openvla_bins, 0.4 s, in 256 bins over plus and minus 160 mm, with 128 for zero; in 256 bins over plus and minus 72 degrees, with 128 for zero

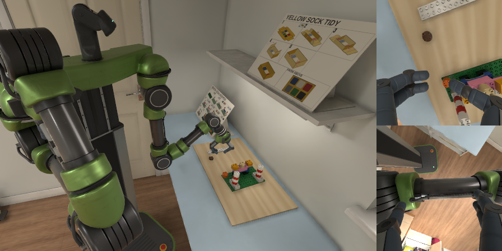R -311 49 480, -2 84 54, 76 36 -54, 126, tips 0 -75 146, 12 74 147, -12 74 147. L 194 167 1222, -3 85 53, 100 7 -6, 32, tips 0 24 127, 12 -25 129, -12 -25 129. Base. Camera 1699, 2 -84 -54

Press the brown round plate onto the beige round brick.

128 128 128 128 128 128 255 128 128 128 128 128 128 128 128 128 110 124 168 129 112 118 88 128 128 128 128 128 128 128 128 128 128 128 128
